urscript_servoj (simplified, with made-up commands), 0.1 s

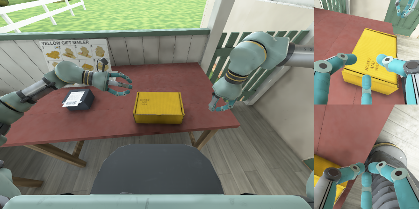R joints 117 54 -109 123 -107 101 34, 401 -255 148, 0 0 -100, -100 0 0, 8, tips 0 -12 147, 11 6 147, -10 6 147. L joints 68 58 -63 104 -68 58 -119, 508 140 179, 16 -90 -41, -73 -39 57, 40, tips 0 28 147, 24 -14 147, -25 -14 146. Torso joints 258. Base. Head 0 49. Camera 101 0 512, 66 0 -75, 0 -100 0
right: servoj([2.0495, 0.9420, -1.9092, 2.1404, -1.8599, 1.7691, 0.5898])
right: rq_move(240)
right: set_thumb([0.000, -0.012, 0.147])
right: set_index([0.011, 0.006, 0.147])
right: set_middle([-0.010, 0.006, 0.147])
left: servoj([1.1782, 1.0179, -1.1064, 1.8116, -1.1919, 1.0189, -2.0854])
left: rq_move(183)
left: set_thumb([0.000, 0.028, 0.147])
left: set_index([0.024, -0.014, 0.147])
left: set_middle([-0.025, -0.014, 0.146])
set_torso([0.258])
set_base([0.000, 0.000, 0.0000])
set_head([0.0003, 0.8514])

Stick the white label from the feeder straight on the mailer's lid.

right: servoj([2.0498, 0.9424, -1.9091, 2.1416, -1.8600, 1.7692, 0.5905])
right: rq_move(241)
right: set_thumb([0.000, -0.011, 0.147])
right: set_middle([-0.011, 0.006, 0.147])
left: servoj([1.1427, 0.9508, -1.0422, 1.6508, -1.1069, 1.2212, -2.4962])
left: set_middle([-0.025, -0.014, 0.147])
set_base([0.000, 0.000, -0.0002])
set_head([-0.0002, 0.8493])
